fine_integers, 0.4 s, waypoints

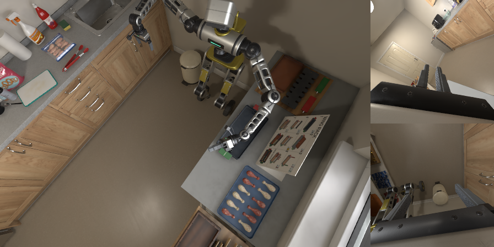R 308 -458 282, 0 0 -100, 0 -100 0, 110. L 672 328 249, 83 -56 -4, -25 -29 -92, 18. Base. Camera 858 397 1281, -21 -26 -94, -58 81 -9
30799,-45821,28214,31409,-8,15,11000,67162,32750,24861,-12751,15677,-18512,1774,0,0,0

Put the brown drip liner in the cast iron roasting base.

30793,-45815,28214,31404,-7,12,11000,68957,42241,26544,-16878,6514,-21173,1773,5,0,-1
